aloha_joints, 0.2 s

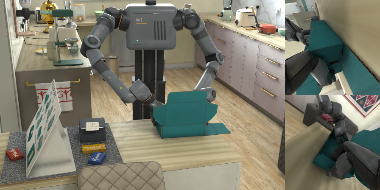R joints 63 35 -94 68 -50 36 101, 504 31 926, -1 3 -100, -6 100 3, 23, tips 17 17 124, 24 55 121, 6 58 123, -13 40 67. L joints -12 37 -30 101 9 -4 -56, 531 224 914, 87 19 -45, -21 98 0, 0, tips 14 -31 109, 24 -46 106, 6 -45 63, -14 -43 56. Torso joints 826. Base. Camera 2188 -118 1686, -94 3 -34, 3 100 0
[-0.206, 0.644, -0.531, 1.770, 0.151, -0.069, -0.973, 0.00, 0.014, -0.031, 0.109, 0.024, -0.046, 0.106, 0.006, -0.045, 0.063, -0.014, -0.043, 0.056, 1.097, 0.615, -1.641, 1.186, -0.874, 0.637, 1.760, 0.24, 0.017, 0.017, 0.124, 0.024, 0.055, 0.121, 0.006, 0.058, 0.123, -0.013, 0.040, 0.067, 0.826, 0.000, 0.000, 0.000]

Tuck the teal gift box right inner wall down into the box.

[-0.195, 0.631, -0.541, 1.739, 0.146, -0.054, -0.987, 0.00, 0.022, -0.058, 0.092, 0.023, -0.030, 0.092, 0.006, -0.045, 0.064, -0.013, -0.043, 0.056, 1.094, 0.614, -1.637, 1.176, -0.869, 0.645, 1.751, 0.04, 0.016, 0.017, 0.124, 0.024, 0.047, 0.117, 0.006, 0.043, 0.114, -0.013, 0.039, 0.067, 0.826, 0.000, 0.000, 0.000]
